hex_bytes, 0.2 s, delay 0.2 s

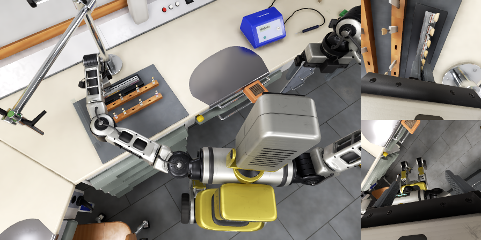R 399 606 416, 0 100 0, 100 0 -3, 110. L -353 965 587, 0 100 0, -53 0 85, 4. Base. Camera 1033, 0 92 40, 100 0 0

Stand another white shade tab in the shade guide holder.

8008008008008008000008007FF7F8800800800D08800800800
